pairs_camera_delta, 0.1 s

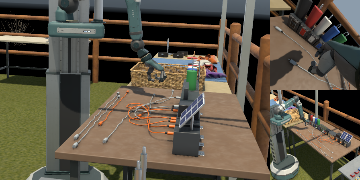R 119 -40 2189, -4 97 23, 97 9 -22, 10, tips 18 29 106, 17 65 108, 7 43 74. Base. Camera 498, 4 -98 -21

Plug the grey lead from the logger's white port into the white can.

position x=+0 y=+0 z=+0 rotation rx=-0.1 ry=+0.0 rz=+0.0 grip=-1 thumb thumb_x=+0 thumb_y=+0 thumb_z=+0 index index_x=+0 index_y=+0 index_z=+0 middle middle_x=+0 middle_y=+0 middle_z=-1 | base forward=-25 left=+0 turn_left=+0.0
